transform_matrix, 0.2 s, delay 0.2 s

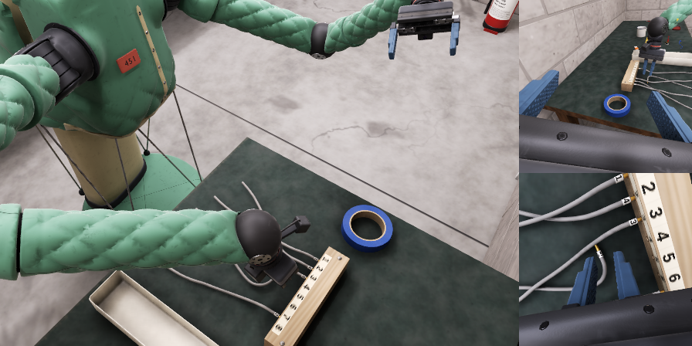R 733 -352 46, 11 25 -96, 96 -29 3, 22. L 833 121 318, 21 -96 -18, -94 -15 -31, 110. Camera 881 -739 875, -28 57 -78, 89 45 1
right matrix: 0.275 0.955 0.107 0.733 0.923 -0.293 0.247 -0.352 0.268 0.030 -0.963 0.046; gripper: 0.022
left matrix: -0.270 -0.940 0.210 0.833 -0.233 -0.148 -0.961 0.121 0.934 -0.309 -0.179 0.318; gripper: 0.110

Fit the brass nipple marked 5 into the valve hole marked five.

right matrix: 0.090 0.996 0.024 0.727 0.966 -0.093 0.239 -0.356 0.240 0.002 -0.971 0.044
left matrix: -0.270 -0.940 0.211 0.833 -0.232 -0.149 -0.961 0.121 0.934 -0.308 -0.178 0.318
